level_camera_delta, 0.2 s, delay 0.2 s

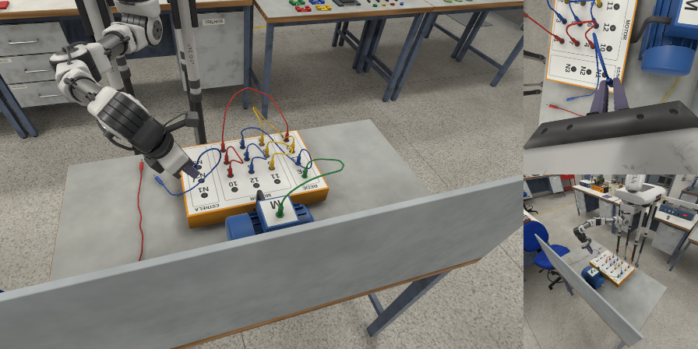R -137 535 489, 36 89 28, 62 -1 -78, 11. Base. Camera 746, 4 74 67, 100 -5 0

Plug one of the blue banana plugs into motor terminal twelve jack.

R592541548513496484489
